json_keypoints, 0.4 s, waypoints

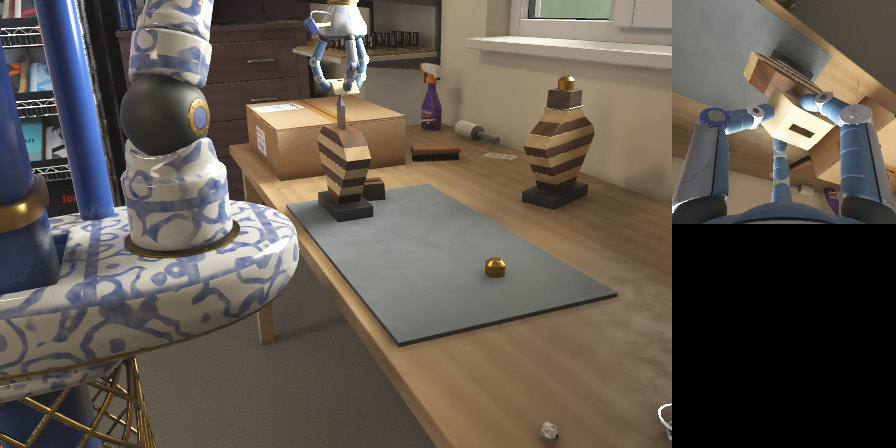R 419 309 280, -2 2 -100, 1 100 2, 40, tips 0 -21 142, 30 11 145, -30 11 145. Base. Camera 28 -791 431, 29 89 -36, 94 -33 -4
{"arm": {"points": [421.5, 305.6, 399.7, 418.7, 278.3, 279.0, 419.6, 338.7, 280.5], "thumb": [0.0, -20.7, 141.8], "index": [30.3, 11.2, 145.2], "middle": [-29.8, 10.7, 145.0]}, "base": [0.0, 0.0, 0.000]}

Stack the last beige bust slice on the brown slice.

{"arm": {"points": [421.5, 305.6, 375.8, 418.9, 285.9, 255.3, 419.6, 331.4, 256.5], "thumb": [0.0, -20.0, 141.6], "index": [9.4, 9.0, 138.2], "middle": [-7.8, 8.7, 138.0]}, "base": [0.0, -0.1, 0.000]}
